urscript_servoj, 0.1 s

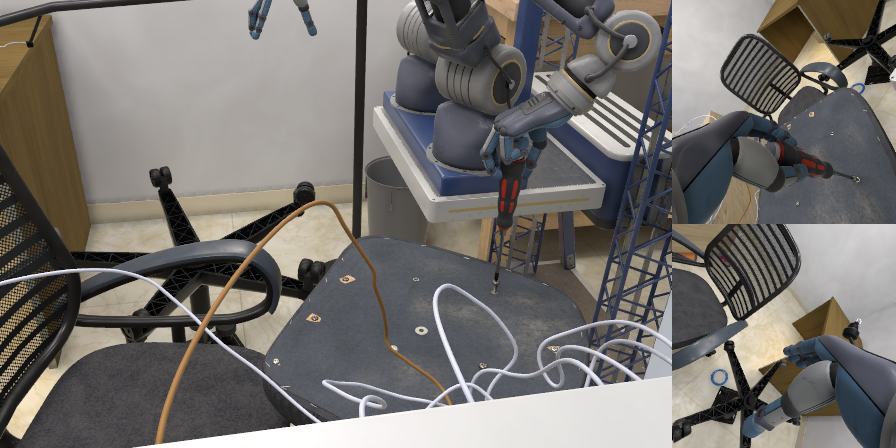R joints -18 -14 11 132 -28 32 50, 521 7 951, 0 0 -100, 100 0 0, 81, tips 13 -10 103, 18 89 104, 3 90 105, -11 90 102. L joints 29 37 -90 129 -120 -96 21, 262 426 865, 5 0 -100, -98 19 -5, 21, tips 13 -20 104, 20 -52 104, 6 -55 105, -8 -36 47. Torso joints 360. Camera 651 1224 1289, -16 -84 -51, -98 18 1
servoj([-0.3136, -0.2429, 0.1902, 2.3031, -0.4951, 0.5563, 0.8663]) # right
rq_move(0) # right
set_thumb([0.013, -0.010, 0.103]) # right
set_index([0.018, 0.089, 0.104]) # right
set_middle([0.003, 0.090, 0.105]) # right
set_ring([-0.011, 0.090, 0.102]) # right
servoj([0.5014, 0.6385, -1.5642, 2.2581, -2.1001, -1.6740, 0.3629]) # left
rq_move(189) # left
set_thumb([0.013, -0.020, 0.104]) # left
set_index([0.020, -0.052, 0.104]) # left
set_middle([0.006, -0.055, 0.105]) # left
set_ring([-0.008, -0.036, 0.047]) # left
set_torso([0.360])

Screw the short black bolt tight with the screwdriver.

servoj([-0.3147, -0.2437, 0.1908, 2.3008, -0.4940, 0.5592, 0.8657]) # right
servoj([0.5696, 0.6268, -1.3818, 2.1089, -2.3409, -1.7230, 0.0805]) # left
rq_move(238) # left
set_thumb([0.013, -0.042, 0.097]) # left
set_index([0.019, -0.049, 0.104]) # left
set_middle([0.005, -0.039, 0.097]) # left
